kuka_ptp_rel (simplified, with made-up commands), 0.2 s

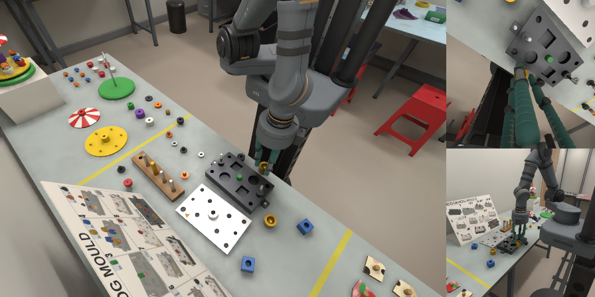R joints 41 -105 27 136 -5 20 -22, 293 134 79, 0 0 -100, 99 -16 0, 34. Torso joints 768. Base. Camera 694 293 657, -48 -41 -78, -67 74 3

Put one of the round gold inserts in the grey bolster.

PTP_REL {A1 0.56, A2 2.87, A3 0.48, A4 -2.14, A5 -0.72, A6 2.01, A7 4.12}
GRIP(25.5)
